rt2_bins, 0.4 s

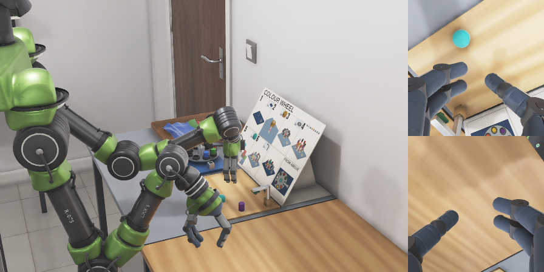R 446 -325 142, 9 1 -100, -77 64 -7, 40, tips 0 -29 145, 12 27 146, -12 28 147. L 681 64 91, 0 0 -100, 57 82 1, 20, tips 0 19 146, 12 -18 147, -12 -17 147. Base. Camera 15 -1468 972, 32 86 -40, 93 -36 -2

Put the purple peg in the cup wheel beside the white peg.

0 128 128 128 128 128 128 175 128 128 128 128 128 128 128 128 128 126 80 115 129 128 134 215 128 128 128 128 128 128 128 128 128 128 128 128
